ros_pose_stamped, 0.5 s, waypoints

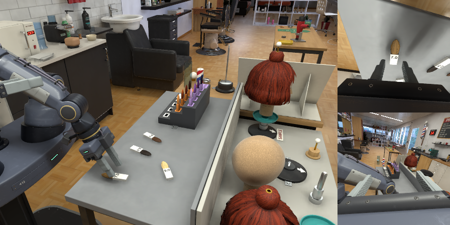R 342 -89 358, 29 95 -7, 93 -27 24, 110. L 452 36 42, 43 6 -90, -14 99 0, 42. Base. Camera 836 -460 559, -32 82 -48, 93 36 -2
right_pose: {position: {x: 0.3421, y: -0.0893, z: 0.3577}, orientation: {x: -0.531, y: -0.502, z: -0.594, w: 0.335}}
right_gripper: {position: 0.1100}
left_pose: {position: {x: 0.4521, y: 0.0362, z: 0.0419}, orientation: {x: -0.067, y: 0.972, z: 0.016, w: 0.225}}
left_gripper: {position: 0.0416}
base: {forward: 0.0000, left: 0.0000, turn_left: 0.000}

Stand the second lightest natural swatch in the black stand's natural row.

right_pose: {position: {x: 0.3422, y: -0.0892, z: 0.3577}, orientation: {x: -0.531, y: -0.503, z: -0.594, w: 0.334}}
left_pose: {position: {x: 0.4550, y: 0.0377, z: 0.0167}, orientation: {x: -0.066, y: 0.972, z: 0.016, w: 0.225}}
base: {forward: 0.0000, left: 0.0002, turn_left: 0.000}
